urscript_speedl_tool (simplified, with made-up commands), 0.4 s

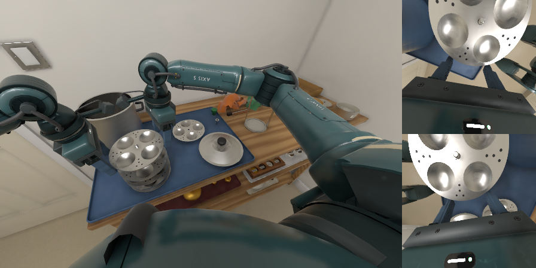R -130 320 312, -11 99 -8, -58 0 81, 71. L -263 321 216, 11 99 8, 59 0 -81, 71. Base. Camera 475, 0 70 71, 100 0 0

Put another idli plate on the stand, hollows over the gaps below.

right: speedl(in_tool([-0.001, -0.002, 0.007, 0.00, 0.00, 0.00]), a=5)
right: rq_move(92)
left: speedl(in_tool([-0.002, 0.000, 0.007, 0.00, 0.00, 0.00]), a=5)
left: rq_move(93)
set_base([0.000, 0.000, 0.000])
